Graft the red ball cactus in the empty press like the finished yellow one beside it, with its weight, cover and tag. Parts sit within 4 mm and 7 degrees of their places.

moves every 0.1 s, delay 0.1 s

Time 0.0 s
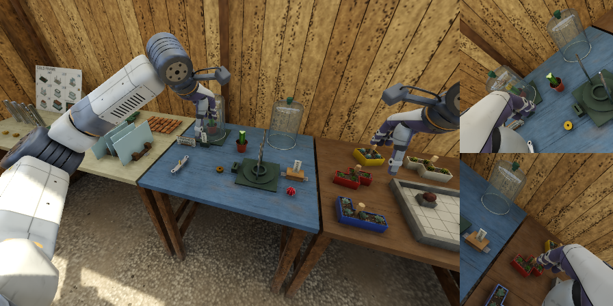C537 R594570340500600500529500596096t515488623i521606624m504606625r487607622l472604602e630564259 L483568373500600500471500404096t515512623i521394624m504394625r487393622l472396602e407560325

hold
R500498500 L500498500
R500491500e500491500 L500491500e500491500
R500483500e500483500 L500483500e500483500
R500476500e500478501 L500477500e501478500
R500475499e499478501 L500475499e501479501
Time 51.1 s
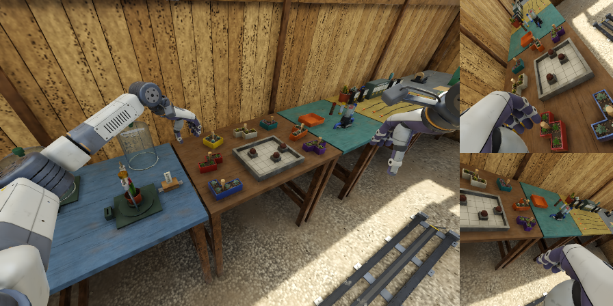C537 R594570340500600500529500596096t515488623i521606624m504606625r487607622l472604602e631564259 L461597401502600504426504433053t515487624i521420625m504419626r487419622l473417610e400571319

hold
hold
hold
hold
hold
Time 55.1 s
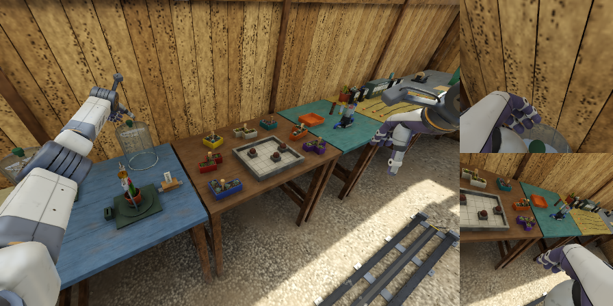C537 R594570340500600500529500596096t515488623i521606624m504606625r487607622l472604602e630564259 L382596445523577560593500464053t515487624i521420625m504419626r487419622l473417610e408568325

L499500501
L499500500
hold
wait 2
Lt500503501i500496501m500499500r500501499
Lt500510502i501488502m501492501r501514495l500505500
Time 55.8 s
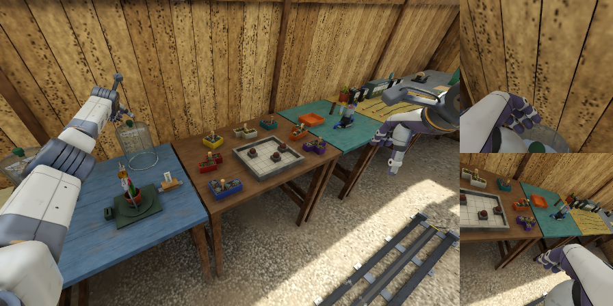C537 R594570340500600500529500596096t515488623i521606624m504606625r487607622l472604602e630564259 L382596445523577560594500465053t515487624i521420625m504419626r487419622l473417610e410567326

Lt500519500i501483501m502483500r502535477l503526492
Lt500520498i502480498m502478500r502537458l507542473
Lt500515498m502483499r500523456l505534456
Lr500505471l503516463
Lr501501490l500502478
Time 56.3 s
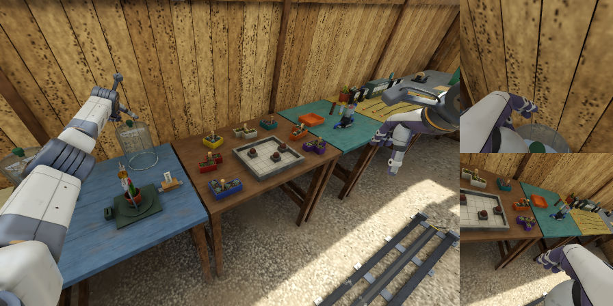C537 R594570340500600500529500596096t515488623i521606624m504606625r487607622l472604602e630564259 L382596445523577560594500465096t515509624i523396625m506397626r489460581l479459583e410567326

Lr501500498
L500501500t500495501i500507501m500505500r501500496l500499496
L500504500t500489501i500515501m500512500
L500508500t500485501i500514501
L500514499t500487500i500511500m500511500
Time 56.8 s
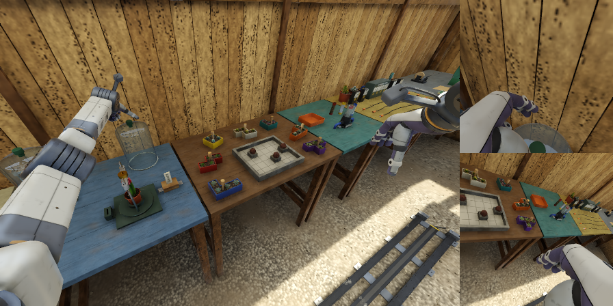C537 R594570340500600500529500596096t515488623i521606624m504606625r487607622l472604602e630564259 L382597445523577560594500465090t515507624i523403626m507400626r490460567l478461560e410568326

L499518499501499500500t500488500i500511500m500512500
L499515500t500494500i500509500m500512500
L500510500500500500500t500494500i500504500m500505500
L500505500t501500500
Lt500495500i500502500m500502500r500500499l501500499
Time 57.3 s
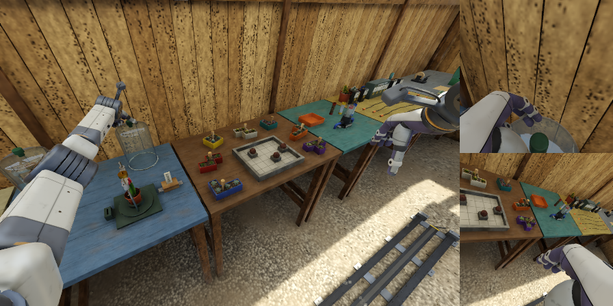C537 R594570340500600500529500596096t515488623i521606624m504606625r487607622l472604602e630564259 L382604445522576561594500466058t515490624i523419626m506417626r490460566l478461560e410571325

Lt500497500i500501500m500503500r499500500l501500500
Lt500496500i500502500
Lt500495500i500506500m500506500
Lt500489500i500512500m500512500
Lt500489500i500513500m500512500
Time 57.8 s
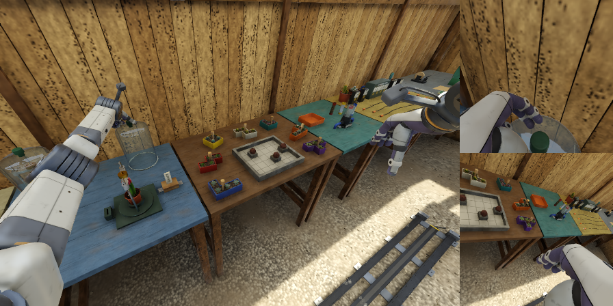C537 R594570340500600500529500596096t515488623i521606624m504606625r487607622l472604602e630564259 L382604445522576561594500466047t515484624i523423626m506422626r490460566l479461560e410571326

Lt500489500i500513500m500513500
Lt500490500i500506500m500511500r501500500
Lt500491500i500507500m500506500
Lt500498499i500503499m500502498
L500501500t501491497i499506498m499505497r500500498l500500498
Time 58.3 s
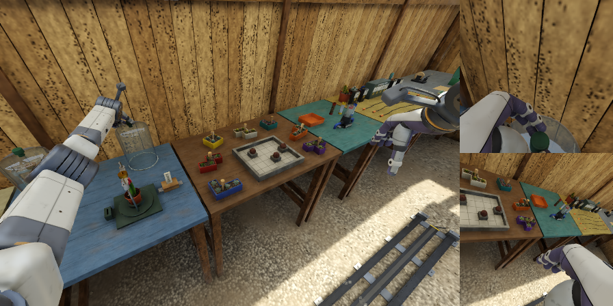C537 R594570340500600500529500596096t515488623i521606624m504606625r487607622l472604602e630564259 L382604445522576561594500466022t515473625i524437626m507435626r490460566l479461560e410571326

Lt501485495i499508497m499508496r500500497
Lt501488497i499505498m500506498l501500497
Lt501489497r500500497
L500496500r500500497l501500497
L500491500
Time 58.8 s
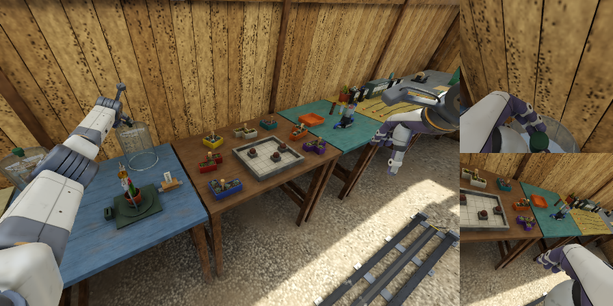C537 R594570340500600500529500596096t515488623i521606624m504606625r487607622l472604602e630564259 L382604445522577560594500466021t515473624i524438625m507435625r491460562l480461556e410571326

L501482499i499506499r499500497l500500498
L501473497t501487496i499507498m499507497l500500498
L502463492t502485496m499508497r500499497l500500498e483490492
L504458486i499508497m499509496l500499498
L505455478r500499498
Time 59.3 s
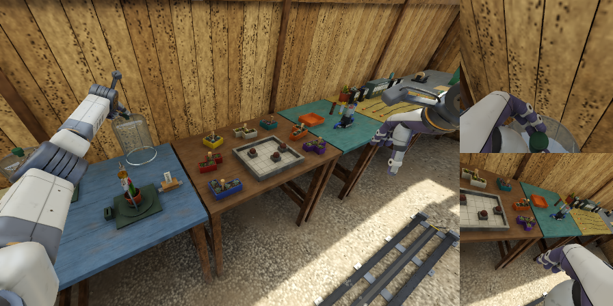C537 R594570340500600500529500596096t515488623i521606624m504606625r487607622l472604602e630564259 L382591443522577561594500466021t515472624i524438625m506436625r490460558l479461553e406568324

L508455473t502484496i499507498r499499498l500499499
L509457470
L509458469
L509458467m500508497r500498499l500499499
L510460465e480489482
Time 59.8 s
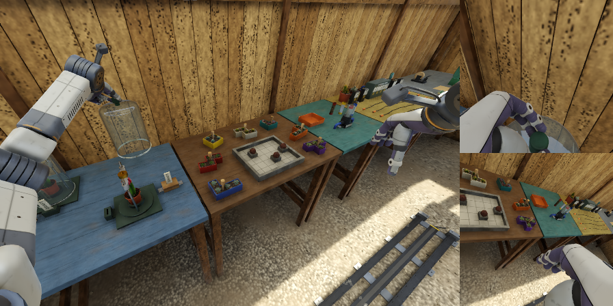C537 R594570340500600500529500596096t515488623i521606624m504606625r487607622l472604602e630564259 L387568428522576561594500466020t515472624i524438625m506436625r490458556l478459551e392565314

L511463463
L511465460
L511470457
L512476455
L512483452
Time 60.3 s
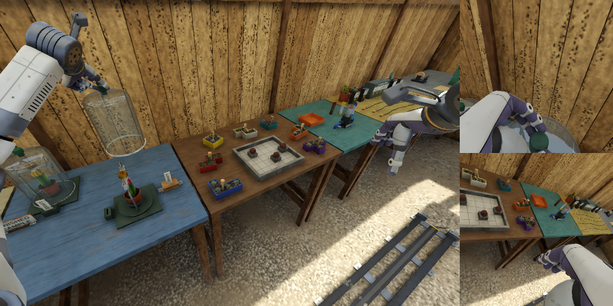C537 R594570340500600500529500596096t515488623i521606624m504606625r487607622l472604602e630564259 L393550406522576561594500466020t515472624i524438625m506436625r490457556l478458551e382560304

L513490451
L512496452
L511501455
L510503462
L508503471
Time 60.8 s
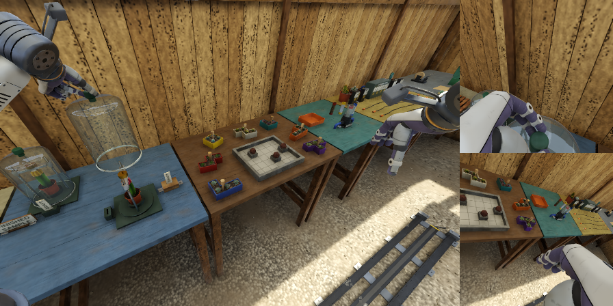C537 R594570340500600500529500596096t515488623i521606624m504606625r487607622l472604602e630564259 L399547381521576561594501466020t515472624i524438625m506436625r490457556l478458551e372557289

L505502481
L503500490
L501500495
hold
L500499500
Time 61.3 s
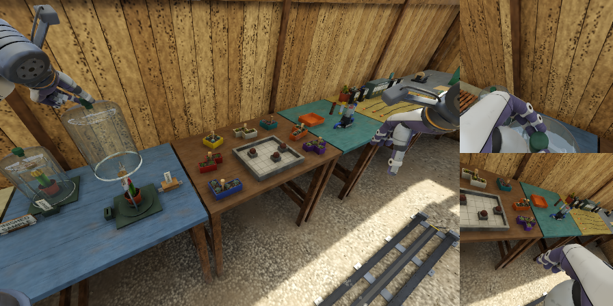C537 R594570340500600500529500596096t515488623i521606624m504606625r487607622l472604602e630564259 L401548374522576561594500466020t515472624i524438625m506436625r490457556l478458551e368554280

hold
Ll501501502
hold
hold
Ll501501501
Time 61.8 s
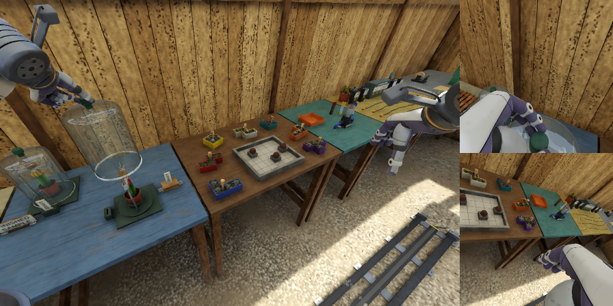C537 R594570340500600500529500596096t515488623i521606624m504606625r487607622l472604602e630564259 L401548374522576561594500466020t515472624i524438625m506436625r490457556l479459552e368554281

hold
Ll501501501
hold
hold
hold
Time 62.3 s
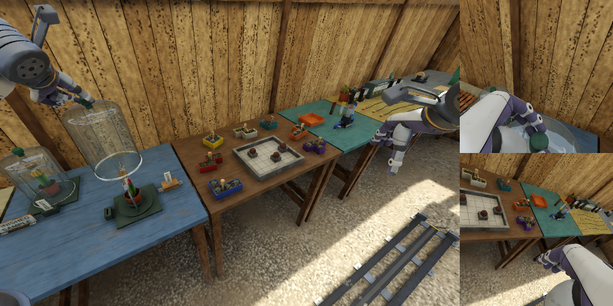C537 R594570340500600500529500596096t515488623i521606624m504606625r487607622l472604602e630564259 L401548374522576561594500466020t515472624i524438625m506436625r490457556l479460553e369554281

hold
L500505500500500501500
L501510500499500502500
L501515500
L500518500
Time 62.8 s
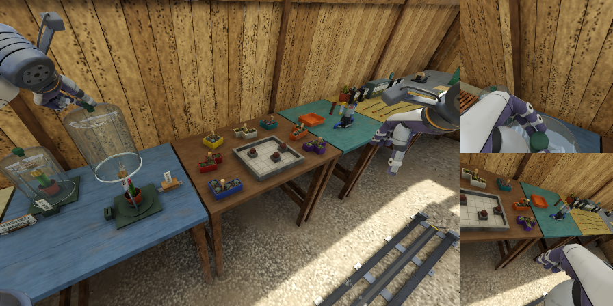C537 R594570340500600500529500596096t515488623i521606624m504606625r487607622l472604602e630564259 L401551374521577560594501466020t515472624i524438625m506436625r490457556l479460553e368554280

L500526500
L500533499
L500540499
L500545499
L500546500
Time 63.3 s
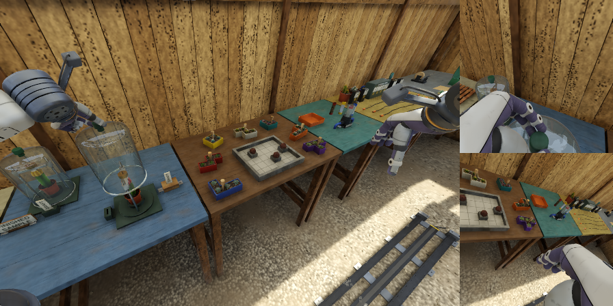C537 R594570340500600500529500596096t515488623i521606624m504606625r487607622l472604602e630564259 L401569374521577560594501466020t515472624i524438625m506436625r490457556l479460553e366550273

L500547500
L500546499
L500544499
L500537499
L500528499
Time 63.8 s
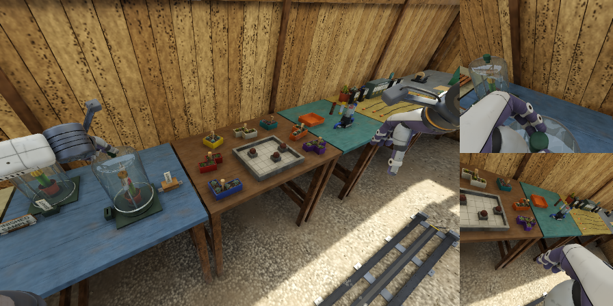C537 R594570340500600500529500596096t515488623i521606624m504606625r487607622l472604602e630564259 L401594374521577560594501466020t515472624i524438625m506436625r490457556l479460553e366549270

L500517499
L500510500
hold
hold
L501500499
hold
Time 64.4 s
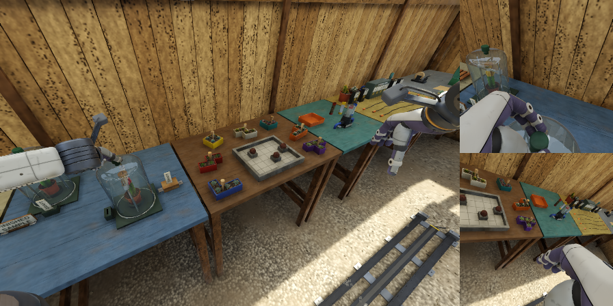C537 R594570340500600500529500596096t515488623i521606624m504606625r487607622l472604602e630564259 L401601374521577560594501466020t515472624i524438625m506436625r490457556l479460553e366550272

Lt501488497i499505498m500506497l500501501
Lt500496499i500502499m500502499
Lt500501500i500499500m500499500l500499500
Lt500503500i500497500m500497500l500499500
Lt500505500i500495500m500495500
Lt500516500i500481500m500484500r500502503l500500502
Lt500512500i500483500m500487500r500501503l500500503
Li500490500m500492500r500502506l501500503
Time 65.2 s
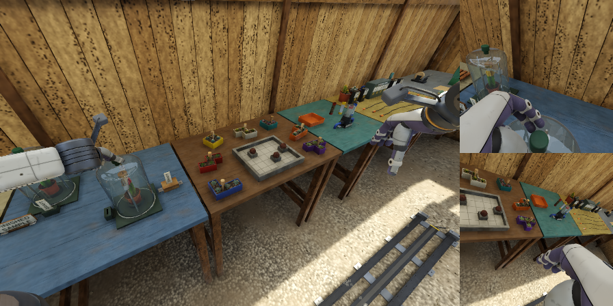C537 R594570340500600500529500596096t515488623i521606624m504606625r487607622l472604602e630564259 L401601374521577560594501466050t515485624i524421626m506421625r490458558l478460555e366550272

Lt500501500r500501503l501500503
hold
Lr500500502l500500502
L500496500l500500502
L500491500r500500502
L500483501r500500502
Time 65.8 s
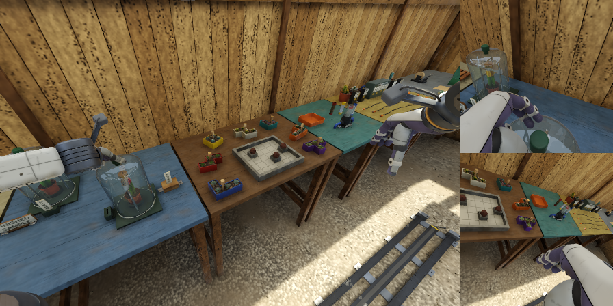C537 R594570340500600500529500596096t515488623i521606624m504606625r487607622l472604602e630564259 L401601374521577560594501466052t515487624i524419626m506420625r490459563l478461559e366550272

L501476503r500500502
L503473506
L504475509r500501501
L504482509r500501501
L502489506
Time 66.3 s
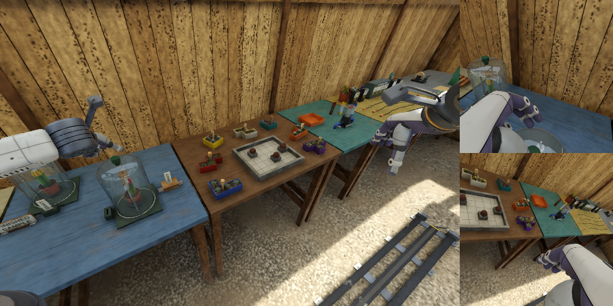C537 R594570340500600500529500596096t515488623i521606624m504606625r487607622l472604602e630564259 L403588377521577560594501466052t515487624i524419626m506420625r490460565l478461559e366551274

L501495503
hold
hold
hold
B500501501
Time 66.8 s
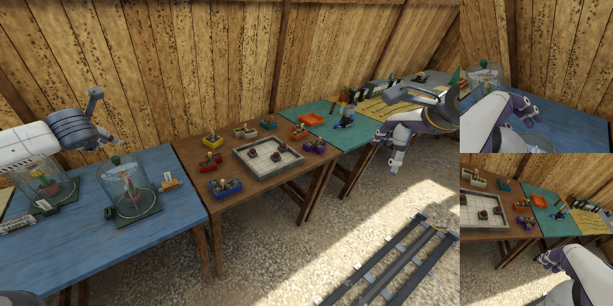C537 R594570340500600500529500596096t515488623i521606624m504606625r487607622l472604602e630564259 L403586378521577560594501466052t515487624i524419626m506420625r490460566l478461559e367552275

B497504510
B490509527
B484514544
B481519556
B481522559
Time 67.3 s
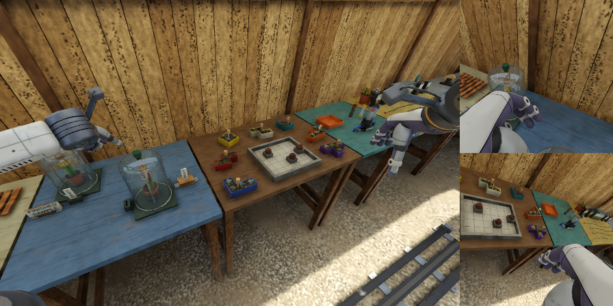C537 R594570340500600500529500596096t515488623i521606624m504606625r487607622l472604602e631564257 L403586378520577560594502466052t515487624i524419626m506420625r490460566l478461559e368552278

B483521556
L502500501 B487517545
B493510528
hold
hold
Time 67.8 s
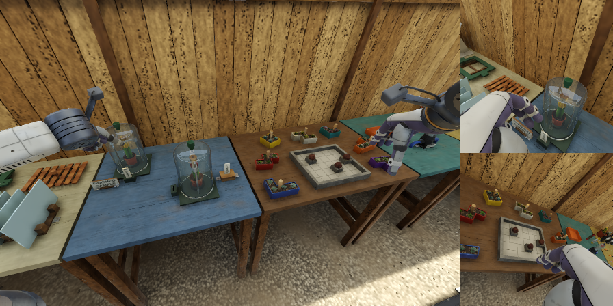C537 R594570340501600500529500596096t515488623i521606624m504606625r487607622l472604602e632564259 L403586378521577560594501466052t515487624i524419626m506420625r490460566l478461559e368551275

hold
hold
hold
hold
hold
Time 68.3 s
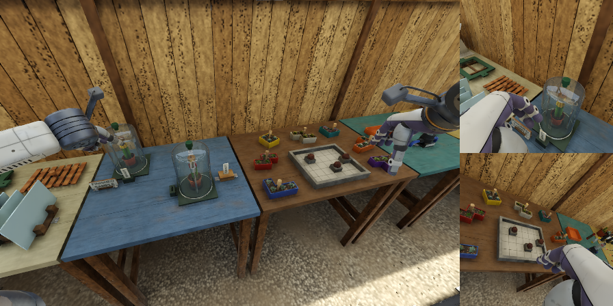C537 R594570340500600500529500596096t515488623i521606624m504606625r487607622l472604602e630564259 L403586378521577560594501466052t515487624i524419626m506420625r490460566l478461559e367552275

hold
hold
L501500501
L501499503500501501500
L504498507501503502500
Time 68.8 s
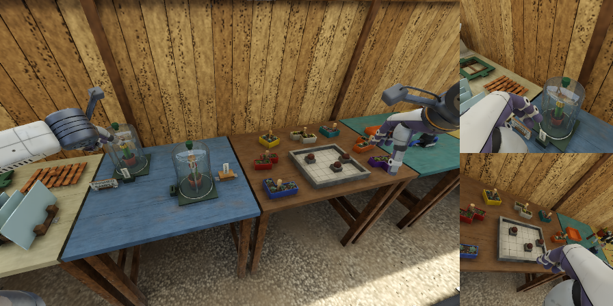C537 R594570340500600500529500596096t515488623i521606624m504606625r487607622l472604602e630564259 L404586379521578560594502465052t515487624i524419626m506420625r490460566l478461559e367552275

L508497512501504502500
L512496517501505503500
L515495521502506504500
L518494523502507505500
L521493526502508506500
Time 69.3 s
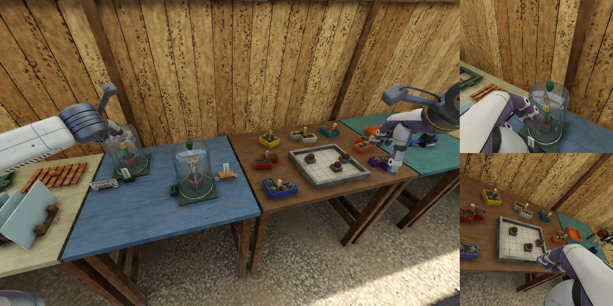C537 R594570340500600500529500596096t515488623i521606624m504606625r487607622l472604602e630564259 L409584387522577560590508457052t515487624i524419626m506420625r490460566l478461559e369557282

L523492528503508507500
L526493529503509507500e519525530
L528494530502509508500e523529531
L529496530502508508500e527528532
L531496529501508508500e531526532
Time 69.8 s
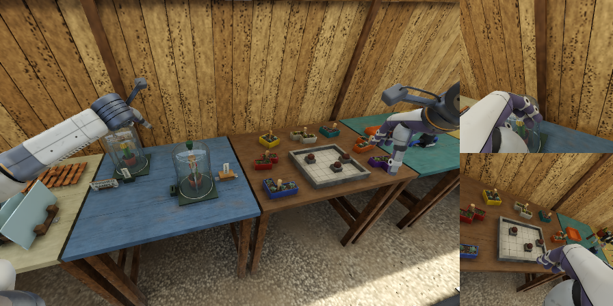C537 R594570340500600500529500596096t515488623i521606624m504606625r487607622l472604602e630564259 L424580404521578559579522443052t515487624i524419626m506420625r490460566l478461559e381572301

L533498528500508508500e536527532
L534501526500507508500e539528529
L535504524499507508500e543528527
L536508522497507508500e547527524
L537512519495506508500e549524521
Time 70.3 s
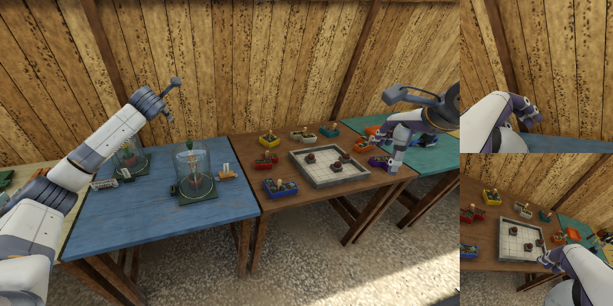C537 R594570340500600500529500596096t515488623i521606624m504606625r487607622l472604602e630564259 L441580417517582555567531432052t515487624i524419626m506420625r490460566l478461559e398584314

L538515515494506508500e551522518
L540517512493507508500e551520514
L541520508492508508500e551518510
L542522505491508508500e551516506
L541523501491508508500e549512504
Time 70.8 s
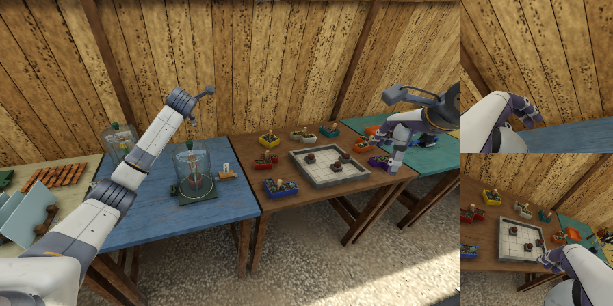C537 R594570340500600500529500596096t515488623i521606624m504606625r487607622l472604602e630564259 L462590423511591540552530420052t515487624i524419626m506420625r490460566l478461559e426595323

L541523498491508508500e547510501
L539523496491508507500e544508499
L538522494491509507500e540506497
L535520492492509506500e535504496
L531517491493508505500e531504495
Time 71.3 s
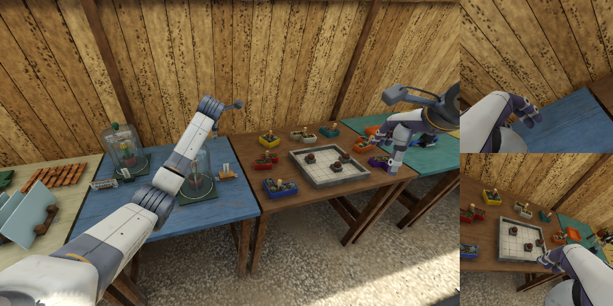C537 R594570340500600500529500596096t515488623i521606624m504606625r487607622l472604602e630564259 L483603420503597523534520408052t515487624i524419626m506420625r490460566l478461559e451600324

L526514491494506505500e526502495
L522512492495505504500e521501496
L517509494496505503500e516500497
L511506496497503502500e510500498
L506503498e505500499
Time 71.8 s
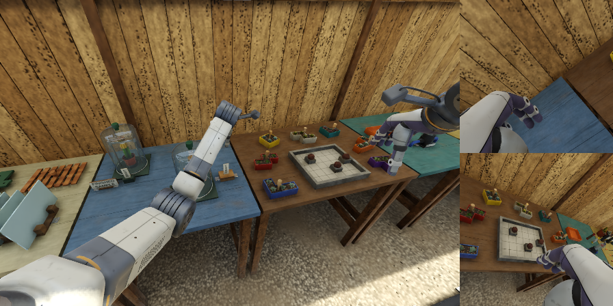C537 R594570340500600500529500596096t515488623i521606624m504606625r487607622l472604602e630564259 L496610416497599512522513403052t515487624i524419626m506420625r490460566l478461559e465601321

L502501499499501500500e502500500
hold
hold
L500506500t500496500i500504500m500504500e494502500
L500515500t500495500i500505500m500505500e487504500
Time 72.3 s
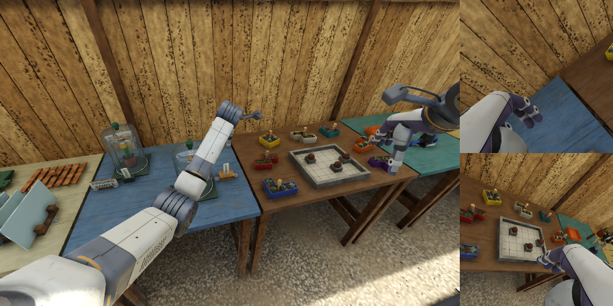C537 R594570340500600500529500596096t515488623i521606624m504606625r487607622l472604602e630564259 L497610416497599512522512403052t515486624i524419626m506420625r490460566l478461559e465601321

L499528500t500495500i500505500m500505500e482507499
L499539500t500496500i500506500m500505500e485511495
L499547500t500496500m500504500e492515491
L500548500t500499500i500501500m500501500e497515489
L501546500501500500500t500494499i499503499m500503499r500500499
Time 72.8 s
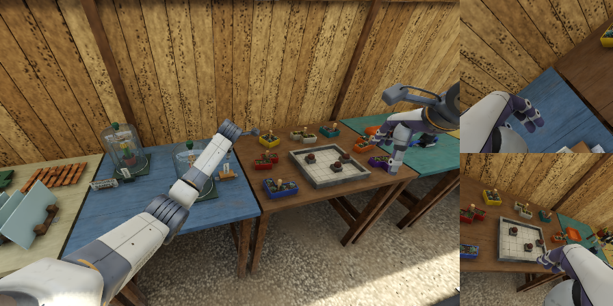C537 R594570340500600500529500596096t515488623i521606624m504606625r487607622l472604602e630564259 L496629416497599511522512403037t515480624i524428626m506428625r490460566l478461559e459606319

L501541500t499500500i500501500m500501500r500499500
L500530499t500495499i500504499m500503499r500500499
L500518500t500501500i500499500m500500501r500500501
L500509500i500499500
hold
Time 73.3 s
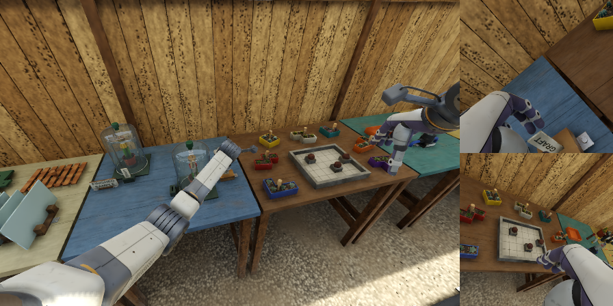C537 R594570340500600500529500596096t515488623i521606624m504606625r487607622l472604602e630564259 L497646415497599512522512403033t515477624i524429625m506429626r490460566l478461559e459611315

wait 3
Lt500496500i500504500m500506499
L500500500
Li500504500m500506499
Lt500497500i500504500m500505500
Lt500497500i500504500
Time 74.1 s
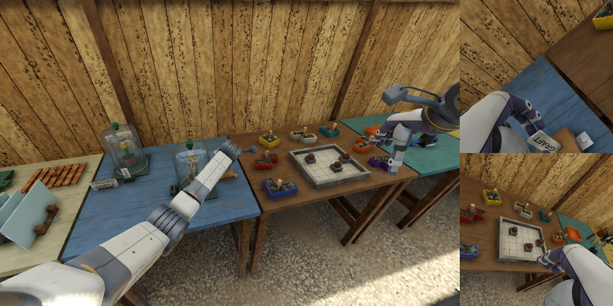C537 R594570340500600500529500596096t515488623i521606624m504606625r487607622l472604602e630564259 L496646416497599512522513403026t515474624i524433625m506435625r490460566l478461559e459611315

Lt500497500i500504500m500504500
Lt500497500i500504500m500505500
Lt500497500i500504500
Lt500496500i500505500m500504500
Lt500496500i500505500m500505500
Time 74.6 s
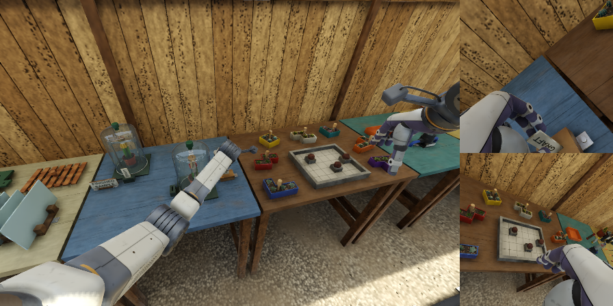C537 R594570340500600500529500596096t515488623i521606624m504606625r487607622l472604602e630564259 L496646415497599512522513403015t515470624i524439625m506442625r490460566l478461559e459611315

Lt500496500i500505500
Lt500496500i500505500m500505500
Lt499496500i500505500m500504500
Lt499496500i500505500
Lt500498500
